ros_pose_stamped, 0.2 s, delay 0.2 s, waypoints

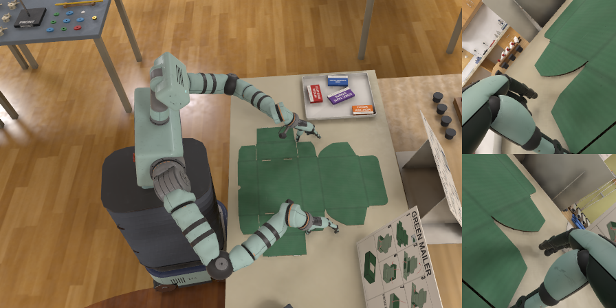R 581 -365 14, 12 -1 -99, 99 -12 12, 81, tips 13 -10 103, 18 89 104, 3 90 105. L 635 60 16, 12 -1 -99, -98 13 -12, 56, tips 12 7 104, 13 -88 104, 5 -36 62. Base. Camera 310 -1062 1519, 0 59 -80, 98 -14 -11
right_pose: {position: {x: 0.5808, y: -0.3647, z: 0.0138}, orientation: {x: 0.746, y: 0.663, z: 0.039, w: 0.043}}
right_gripper: {position: 0.0806}
right_thumb: {thumb_x: 0.0125, thumb_y: -0.0105, thumb_z: 0.1031}
right_index: {index_x: 0.0178, index_y: 0.0891, index_z: 0.1042}
right_middle: {middle_x: 0.0034, middle_y: 0.0897, middle_z: 0.1052}
left_pose: {position: {x: 0.6354, y: 0.0598, z: 0.0157}, orientation: {x: -0.657, y: 0.751, z: -0.045, w: 0.043}}
left_gripper: {position: 0.0563}
left_thumb: {thumb_x: 0.0124, thumb_y: 0.0069, thumb_z: 0.1043}
left_index: {index_x: 0.0130, index_y: -0.0876, index_z: 0.1043}
left_middle: {middle_x: 0.0049, middle_y: -0.0364, middle_z: 0.0621}
base: {forward: 0.0000, left: 0.0000, turn_left: 0.000}

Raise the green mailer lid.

right_pose: {position: {x: 0.5801, y: -0.3642, z: 0.0123}, orientation: {x: 0.748, y: 0.661, z: 0.040, w: 0.044}}
right_thumb: {thumb_x: 0.0194, thumb_y: -0.0133, thumb_z: 0.1021}
right_index: {index_x: 0.0178, index_y: 0.0890, index_z: 0.1043}
right_middle: {middle_x: 0.0034, middle_y: 0.0896, middle_z: 0.1053}
left_pose: {position: {x: 0.6344, y: 0.0587, z: 0.0146}, orientation: {x: -0.660, y: 0.749, z: -0.046, w: 0.043}}
left_gripper: {position: 0.0586}
left_thumb: {thumb_x: 0.0190, thumb_y: 0.0100, thumb_z: 0.1032}
left_index: {index_x: 0.0143, index_y: -0.0890, index_z: 0.1043}
left_middle: {middle_x: 0.0052, middle_y: -0.0366, middle_z: 0.0629}
base: {forward: -0.0081, left: 0.0010, turn_left: 0.000}
